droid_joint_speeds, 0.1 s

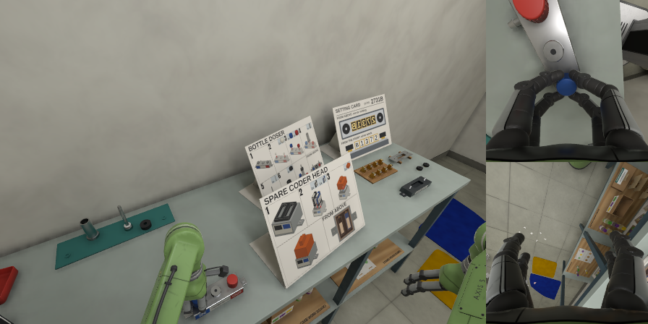R joints 40 -17 91 37 122 145 27, 403 -467 969, 0 0 -100, 57 82 0, 126, tips 18 -74 147, 18 74 147, -18 74 147, -18 -74 147. L joints -8 -41 82 71 58 -146 78, 400 152 912, 0 0 -100, -98 -20 0, 6, tips 19 10 145, 18 -12 145, -18 -11 145, -18 10 145. Torso joints 729. Base. Head 4 36. Camera 120 5 1591, 81 6 -59, 7 -100 0

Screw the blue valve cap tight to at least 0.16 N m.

[0.00, -0.01, -0.07, 0.06, 0.05, -0.06, 0.04, 0.00, 0.000, 0.000, 0.000, 0.000, 0.000, 0.000, 0.000, 0.000, 0.000, 0.000, 0.000, 0.000, 0.00, 0.01, -0.05, 0.02, -0.07, 0.09, -2.02, 1.00, 0.000, 0.000, 0.000, 0.000, 0.000, 0.000, 0.000, 0.000, 0.000, 0.000, -0.020, -0.008, 0.022, 0.000, 0.000, 0.00, 0.00, 0.00]
